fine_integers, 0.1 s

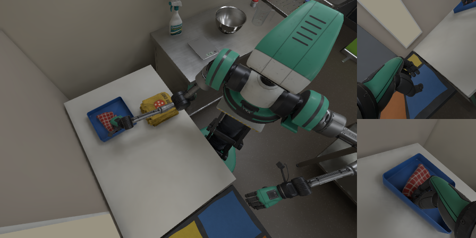R 478 -604 852, 16 -3 -99, -13 -99 1, 0, tips 14 41 125, 22 52 126, 4 51 126, -13 47 121, -27 49 109. L 390 236 1009, 20 -15 -97, -76 60 -25, 29, tips 15 -25 124, 21 -68 126, 4 -69 125, -13 -69 122, -27 -70 109. Base. Camera 639 -79 1916, -38 -21 -90, -56 83 5
47837,-60401,85233,31055,-2003,2508,0,1351,4088,12468,2171,5200,12613,392,5118,12606,-1257,4665,12118,-2719,4917,10915,39040,23601,100902,-13075,27093,-3454,2878,1472,-2475,12403,2111,-6838,12565,371,-6868,12542,-1289,-6891,12186,-2714,-7041,10944,0,0,0

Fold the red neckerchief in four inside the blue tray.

48995,-57696,85104,31074,-1635,2473,0,1605,5483,12019,2032,4141,12261,392,4562,12404,-1254,4648,12109,-2708,4915,10916,39054,23610,100889,-13076,27095,-3460,2909,1498,-2386,12421,2111,-6833,12566,388,-6904,12560,-1279,-6832,12182,-2707,-7047,10942,-1,1,-1
